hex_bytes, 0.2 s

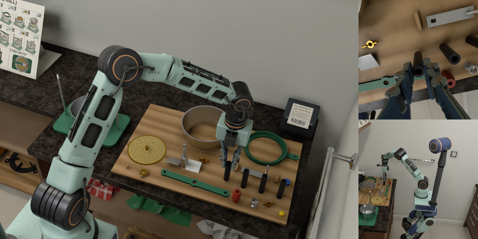R 185 1085 892, 0 100 0, 94 -1 -35, 18. Base. Camera 2013, 2 71 71, 100 -2 0

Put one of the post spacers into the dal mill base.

813798676800800800FFE800800800
